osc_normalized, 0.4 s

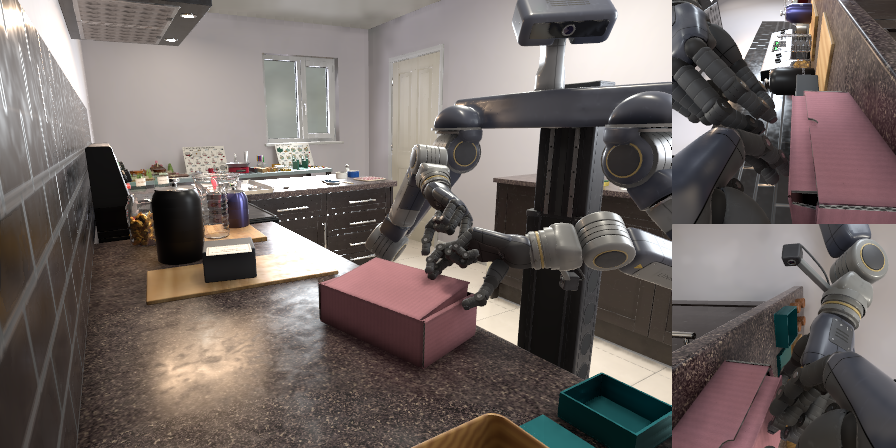R 416 6 126, 71 8 -70, -11 99 0, 25, tips 15 27 125, 24 67 125, 6 67 126, -10 40 66, -21 39 60. L 473 78 96, 77 -33 -54, 15 93 -35, 71, tips 17 1 121, 24 -84 125, 6 -86 125, -10 -41 66, -22 -39 60. Base. Camera 1024 493 350, -59 -77 -22, -79 61 -2

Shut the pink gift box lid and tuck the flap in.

[0.099, -0.644, 0.118, 0.214, 0.115, 0.021, 0.48, 0.000, 0.000, 0.000, 0.000, 0.000, 0.000, 0.002, -0.006, -0.002, 0.000, 0.000, 0.000, 0.000, 0.000, 0.000, -0.012, -0.014, -0.034, 0.432, -0.091, -0.031, -0.31, -0.016, -0.068, 0.021, 0.000, 0.000, 0.000, 0.000, 0.000, 0.000, 0.000, 0.000, 0.000, 0.000, 0.000, 0.000, 0.000, 0.000, 0.000]
